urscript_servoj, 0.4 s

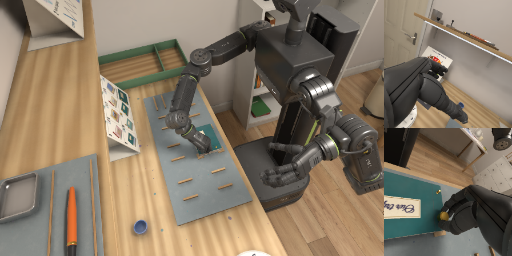R joints 85 -6 -102 52 131 -78 -95, 465 121 46, 0 0 -100, -81 59 0, 13, tips 12 25 104, 20 51 105, 5 50 105, -9 36 47, -18 35 43. L joints -11 65 69 123 79 -78 81, 397 455 410, 72 -56 -41, -64 -76 -8, 81, tips 13 10 103, 18 -89 104, 3 -90 105, -11 -90 102, -24 -88 86. Torso joints 635. Base. Camera 637 735 946, -14 -63 -76, -95 30 -7
servoj([1.4882, -0.0980, -1.7853, 0.9057, 2.2892, -1.3618, -1.6514]) # right
rq_move(214) # right
set_thumb([0.012, 0.025, 0.104]) # right
set_index([0.020, 0.051, 0.105]) # right
set_middle([0.005, 0.050, 0.105]) # right
set_ring([-0.009, 0.036, 0.047]) # right
set_little([-0.018, 0.035, 0.043]) # right
servoj([-0.1833, 1.1348, 1.2076, 2.1480, 1.3708, -1.3682, 1.4106]) # left
rq_move(0) # left
set_thumb([0.013, 0.010, 0.103]) # left
set_index([0.018, -0.089, 0.104]) # left
set_middle([0.003, -0.090, 0.105]) # left
set_ring([-0.011, -0.090, 0.102]) # left
set_little([-0.024, -0.088, 0.086]) # left
set_torso([0.635])
set_base([0.000, 0.000, 0.0000])

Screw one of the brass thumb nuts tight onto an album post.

servoj([1.5715, 0.1441, -1.8755, 1.4002, 2.0602, -0.7467, -0.7572]) # right
rq_move(254) # right
set_thumb([0.014, 0.039, 0.101]) # right
set_index([0.018, 0.044, 0.103]) # right
set_middle([0.005, 0.046, 0.103]) # right
set_ring([-0.009, 0.035, 0.047]) # right
servoj([-0.1850, 1.1308, 1.2051, 2.1490, 1.3686, -1.3654, 1.4085]) # left
set_torso([0.637])
set_base([0.000, 0.000, -0.0003])
